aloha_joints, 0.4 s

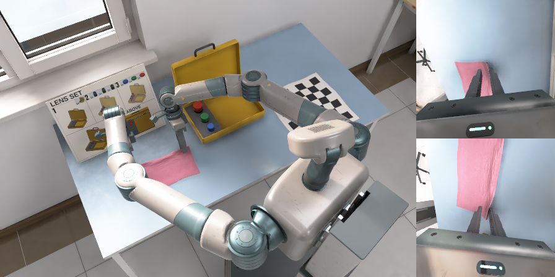R joints 79 6 -90 60 -76 91 -17, 620 38 24, -39 13 -91, 86 -31 -41, 22. L joints 81 18 -91 46 90 -105 -81, 696 249 23, -39 14 -91, 86 -31 -41, 22. Torso joints 649. Base. Camera -102 516 1432, 41 -35 -84, -69 -73 -3
[1.412, 0.313, -1.589, 0.797, 1.568, -1.833, -1.422, 0.17, 1.388, 0.100, -1.572, 1.039, -1.321, 1.584, -0.297, 0.17, 0.649, 0.000, 0.000, 0.000]

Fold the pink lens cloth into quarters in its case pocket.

[1.460, 0.415, -1.581, 1.006, 1.586, -1.771, -1.306, 0.17, 1.447, 0.128, -1.582, 1.167, -1.370, 1.553, -0.206, 0.17, 0.650, 0.000, 0.000, 0.000]
